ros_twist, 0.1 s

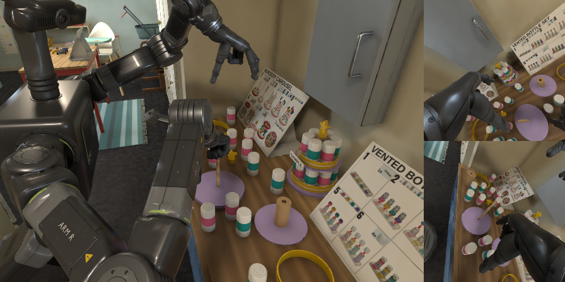R 392 -157 252, 0 0 -100, 57 82 0, 72, tips 15 -12 123, 15 105 124, 6 44 74, -10 40 66, -21 39 60. L 503 -31 437, 0 0 -100, -100 0 0, 96, tips 15 12 123, 23 -106 124, 6 -106 125, -10 -40 66, -21 -39 60. Base. Camera 277 -700 675, 20 82 -53, 97 -24 -2

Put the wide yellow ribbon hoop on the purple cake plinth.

right_twist: {linear: {x: 0.000, y: 0.003, z: -0.016}, angular: {x: -0.02, y: -0.03, z: 0.13}}
right_gripper: {position: 0.070}
right_thumb: {thumb_x: 0.001, thumb_y: 0.024, thumb_z: 0.010}
right_index: {index_x: 0.001, index_y: -0.056, index_z: 0.008}
right_middle: {middle_x: 0.000, middle_y: 0.000, middle_z: 0.000}
right_ring: {ring_x: 0.000, ring_y: 0.000, ring_z: 0.000}
right_little: {little_x: 0.000, little_y: 0.000, little_z: 0.000}
left_twist: {linear: {x: -0.005, y: 0.034, z: -0.025}, angular: {x: 0.00, y: 0.00, z: 0.00}}
left_gripper: {position: 0.096}
left_thumb: {thumb_x: 0.000, thumb_y: -0.023, thumb_z: 0.005}
left_index: {index_x: 0.006, index_y: 0.046, index_z: 0.005}
left_middle: {middle_x: 0.000, middle_y: 0.030, middle_z: 0.000}
left_ring: {ring_x: 0.000, ring_y: 0.000, ring_z: 0.000}
left_little: {little_x: 0.000, little_y: 0.000, little_z: 0.000}
cmd_vel: {linear: {x: 0.000, y: 0.000}, angular: {z: 0.00}}
